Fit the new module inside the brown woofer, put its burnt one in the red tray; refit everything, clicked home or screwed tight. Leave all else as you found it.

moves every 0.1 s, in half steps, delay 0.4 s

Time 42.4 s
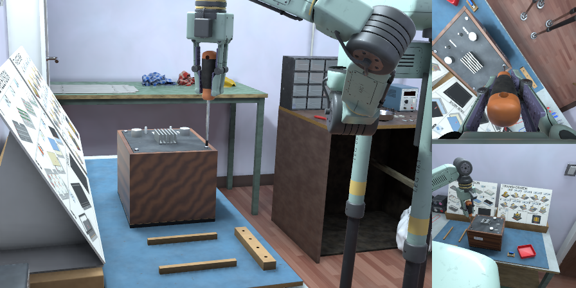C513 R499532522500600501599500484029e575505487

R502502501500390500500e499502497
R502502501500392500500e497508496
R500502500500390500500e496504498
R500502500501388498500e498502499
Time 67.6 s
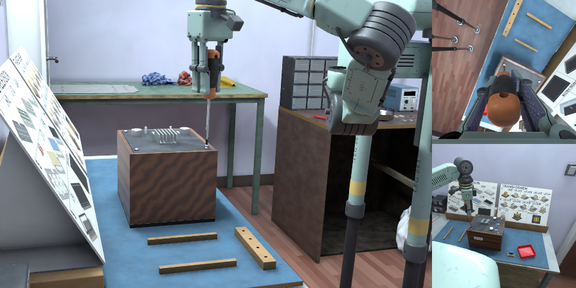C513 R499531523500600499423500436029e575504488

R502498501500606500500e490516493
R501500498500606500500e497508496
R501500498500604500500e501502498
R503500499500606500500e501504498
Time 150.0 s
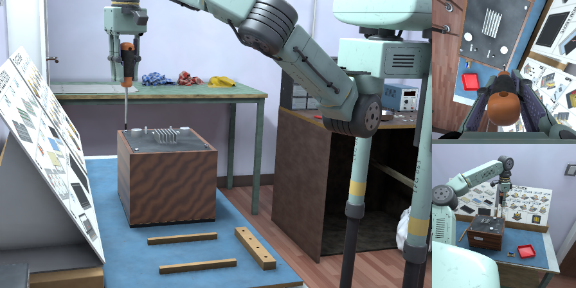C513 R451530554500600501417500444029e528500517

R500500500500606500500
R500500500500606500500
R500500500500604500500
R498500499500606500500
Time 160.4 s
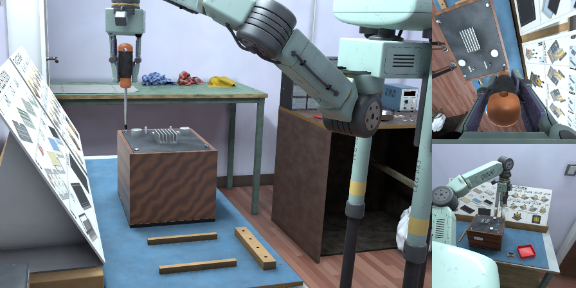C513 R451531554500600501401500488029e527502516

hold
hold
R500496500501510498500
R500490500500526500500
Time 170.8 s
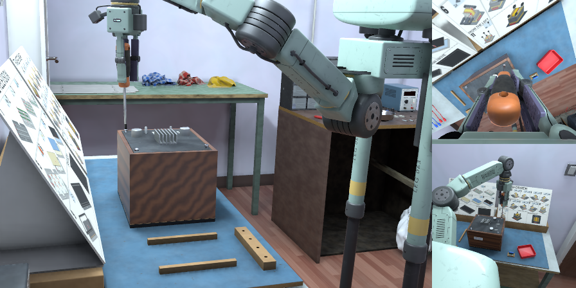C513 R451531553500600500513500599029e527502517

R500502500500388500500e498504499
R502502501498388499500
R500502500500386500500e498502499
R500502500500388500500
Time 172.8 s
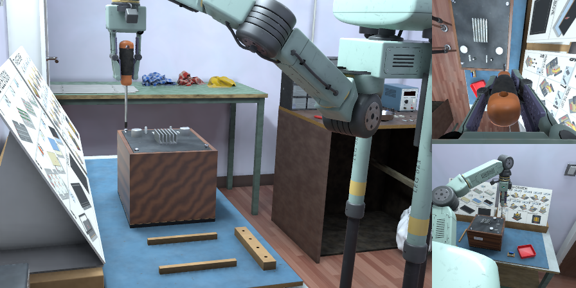C513 R451530554500600501403500477029e527501517

R498500499500606500500
R498500499500606500500
R500500500500604500500
R500500500500606500500
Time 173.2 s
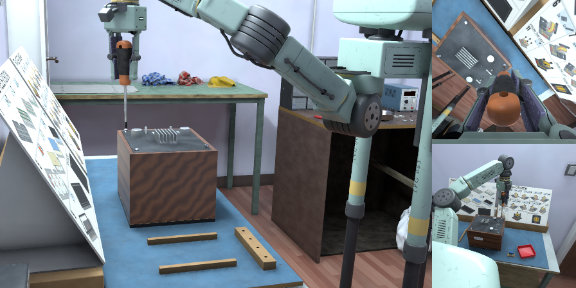C513 R451530553500600500420500559029e524506516

R500500500500606500500e497502501
R499500502500606500500
R499498502500604500500e502496501
R499498502500604500500
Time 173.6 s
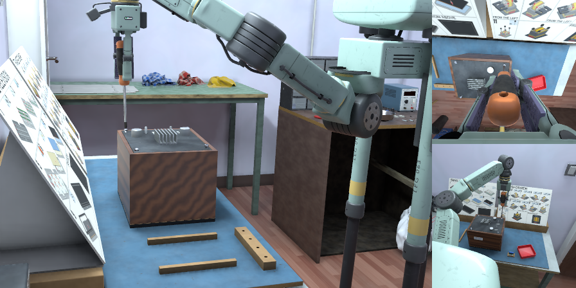C513 R451530553500600500475500597029e522509516

R500498500500606500500e500498500
R500500500501604498500e502498501
R500500500500606500500
R499500502500608500500e500502500
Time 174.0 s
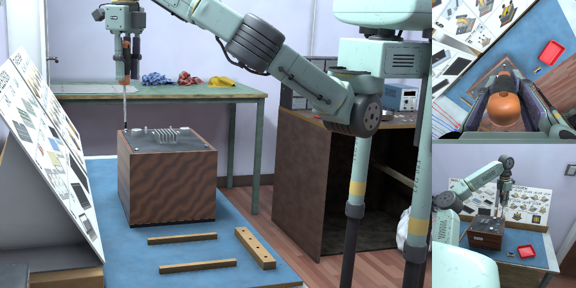C513 R451530554500600499550501586029e522509516

R500500500500606500500
R500500500500606500500e500498500
R500500500500606500500
R500500500500604500500e503498499
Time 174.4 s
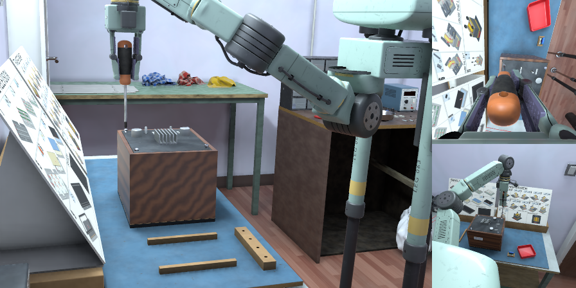C513 R451530554500600500596501526029e522509516

R501500503500600500500
R502504501500578500500
R500510500500542500500
R498508499500480500500
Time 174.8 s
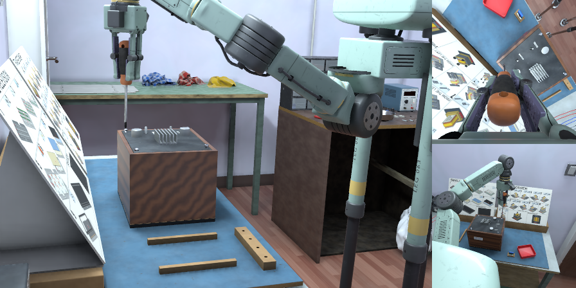C513 R451530554499600500582501442029e522510516

R500502500500422500500
R500502500500392500500e512478502
R498502499500390500500
R498502499500388500500
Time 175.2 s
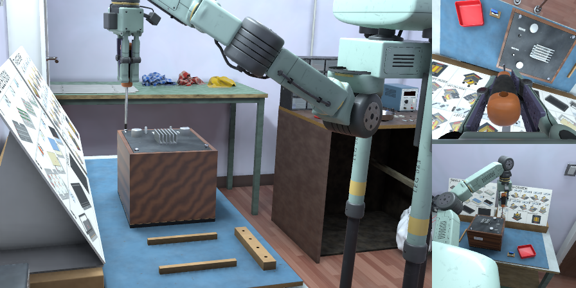C513 R451531554499600500557500418029e522511515

R498502499500390500500
R501502498500390500500
R501502498500388500500
R501502498500390500500
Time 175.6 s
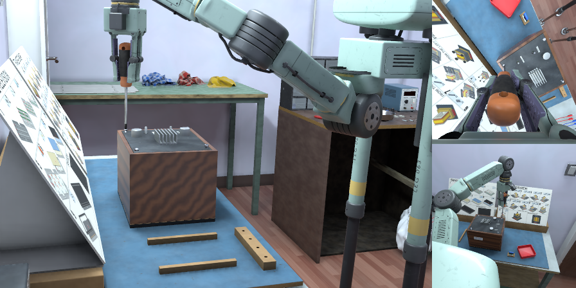C513 R451531554500600500598500480029e524507516

R500502500498390499500e504488505
R500502500498390499500e501496503
R500502500498388499500
R501502498500390500500e498504499
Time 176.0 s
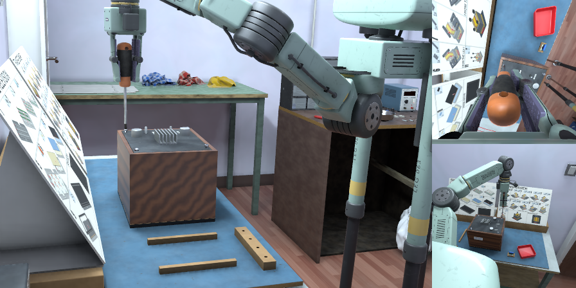C513 R451531554500600500575500566029e526503517

R501502498500390500500
R501502498500388500500e496508495
R500502500498390499500
R500502500498388499500e502496501
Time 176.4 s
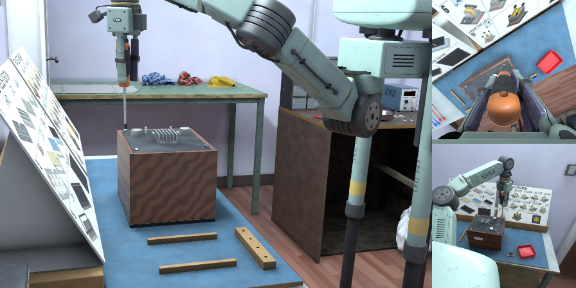C513 R451531554500600500514500599029e527501517

R502502501500390500500e501502498
R500502500500390500500
R500502500500388500500e498504499
R500502500500390500500
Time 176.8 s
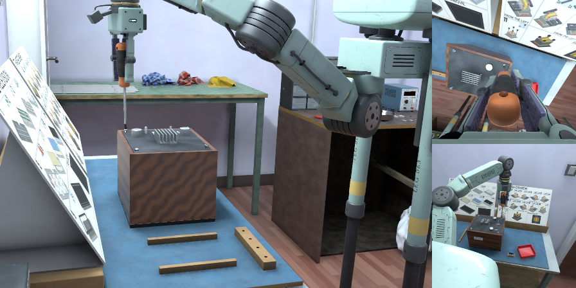C513 R451531553500600500437500577029e527502517

R500502500500390500500
R500502500500390500500e505488503
R499502502498398499500
R499502502501436498500e499498502
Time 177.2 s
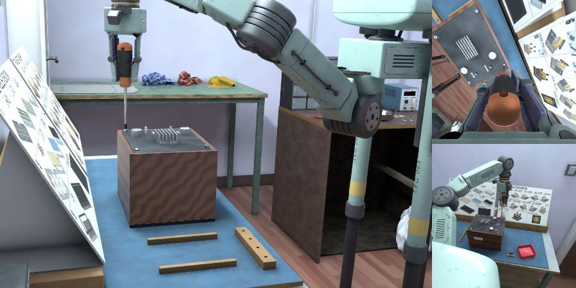C513 R451531554500600500400500506029e527502517

R500502500500476500500
R500502500500496500500
hold
R500500500
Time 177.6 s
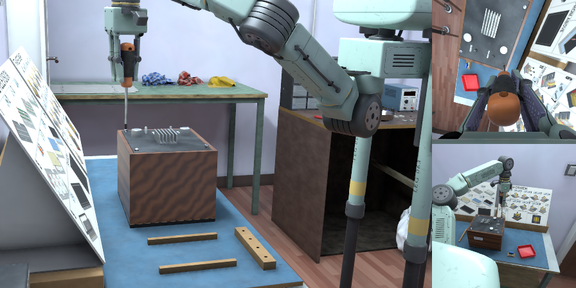C513 R451531554500600500423500437029e529499518

R500494500
R500486500500504500500
R500482500500524500500e491506504
R500484500500550500500
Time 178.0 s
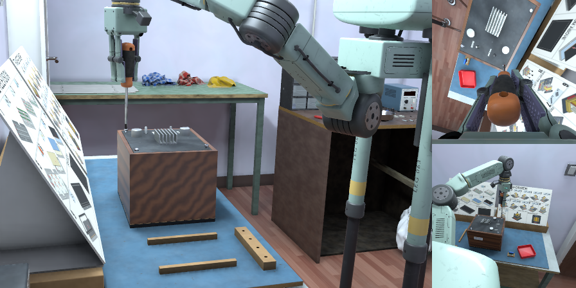C513 R451531554500600500426500433029e528499517

R501490498500580500500
R501492498500600500500
R502494492500612500500
R502498483500614500500
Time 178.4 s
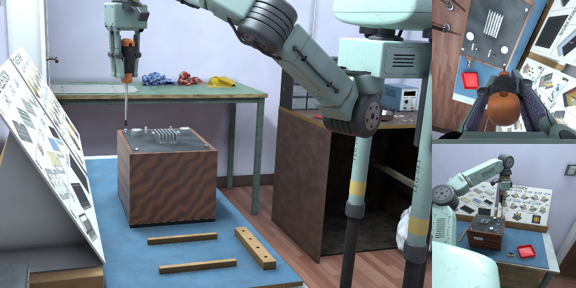C513 R451528554500600501415500448029e527500518

R505500473500616500500
R506500467500614500500
R506498463499614502500
R509500457500616500500e515504481
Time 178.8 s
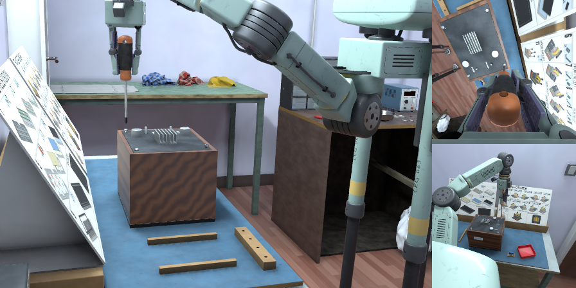C513 R451527552500600500403500523029e525504517

R510500454500614500500e520496479
R510498451500616500500e522498480
R511498447500614500500e523500478
R514500447498616499500e525500477
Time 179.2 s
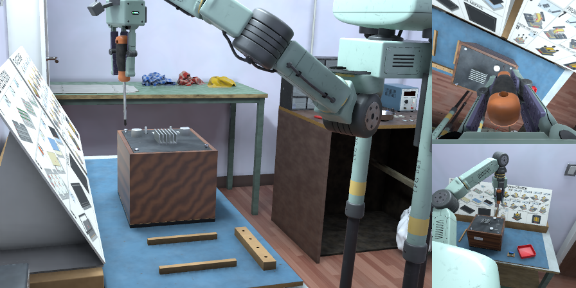C513 R453527544500600500452500588029e527507513

R518500448500614500500e525500477
R518500448500614500500e525500477
R519500449500616500500e527500478
R519500454500614500500e526498480
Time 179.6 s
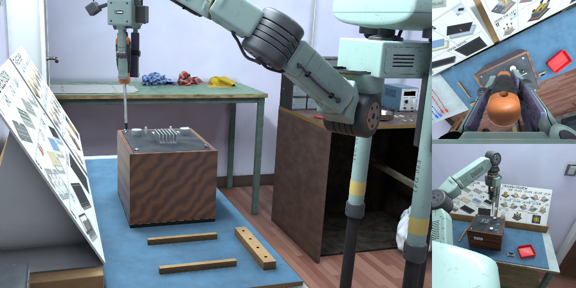C513 R455527533500600500535500594029e531506508

R519498458500614500500e523500482
R518498460498616499500e522500484
R517500464498616499500e519500485
R515502472501614498500e518502487
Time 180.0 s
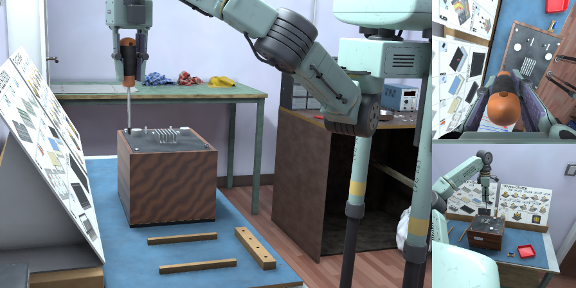C513 R458527523500600500589500546029e536507504

R512504477501618498500e514504489
R509504482500616500500e512504490
R506504489500614500500e508504493
R504504497500606500500e503504495
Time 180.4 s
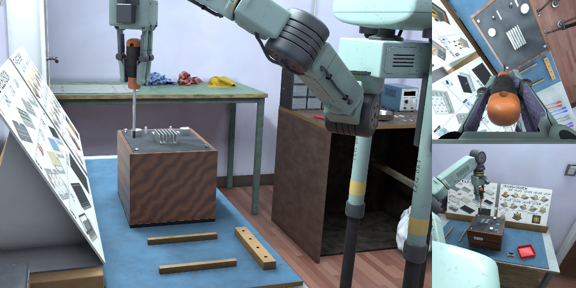C513 R462527514500600500589500455029e541507499

R500502500500568500500
R500500500
R500500500500504500500
hold
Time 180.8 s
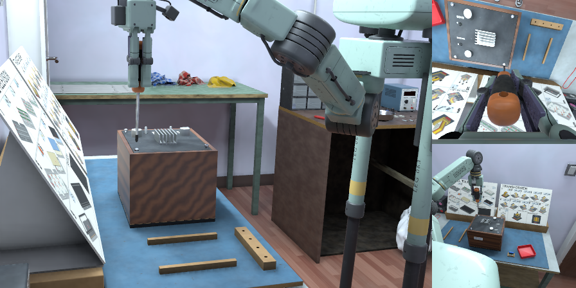C513 R464528512500600500527500404029e543508497

R500500500500502500500
R500508500500516500500
R502516501500528500500
R500520500500520500500
R500516500500500500500
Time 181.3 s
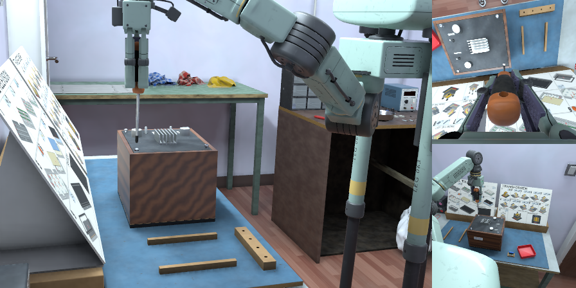C513 R464528512500600500515500401029e543508497

R500508500500456500500
R500504500500414500500
R498504499501392498500
R498502499501388498500
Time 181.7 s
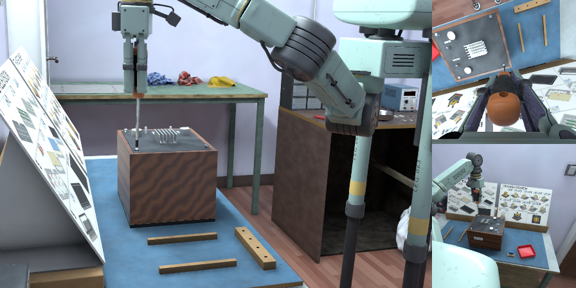C513 R464531512500600500502500400029e543510496

R500502500500388500500e511474510
R500502500500388500500
R500502500500390500500
R498502499500390500500e503488506
